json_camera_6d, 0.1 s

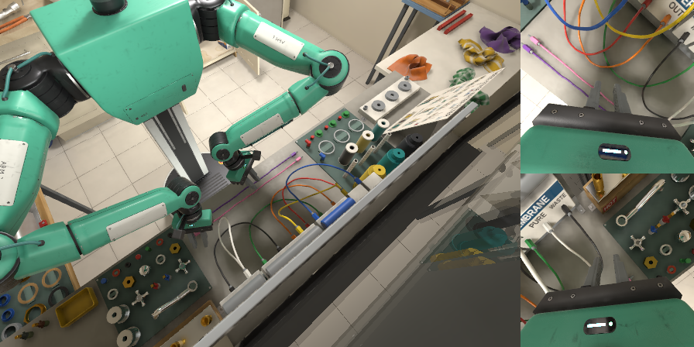R -193 224 760, 7 83 55, -99 12 -5, 24. L -19 33 863, 48 55 68, -36 83 -42, 24. Base. Camera 923, 0 -45 -89
{"right": {"position": [-0.193, 0.224, 0.760], "rotation": [0.107, 0.545, -0.831, -0.992, 0.118, -0.050], "gripper": 0.024}, "left": {"position": [-0.019, 0.033, 0.863], "rotation": [0.802, 0.045, -0.595, -0.360, 0.832, -0.422], "gripper": 0.024}, "base": [0.000, 0.000, 0.000]}

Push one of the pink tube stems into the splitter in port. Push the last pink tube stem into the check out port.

{"right": {"position": [-0.200, 0.217, 0.770], "rotation": [-0.034, 0.553, -0.832, -0.999, -0.032, 0.020], "gripper": 0.024}, "left": {"position": [0.013, 0.008, 0.881], "rotation": [0.841, -0.072, -0.536, -0.206, 0.874, -0.441], "gripper": 0.024}, "base": [0.000, 0.000, 0.000]}
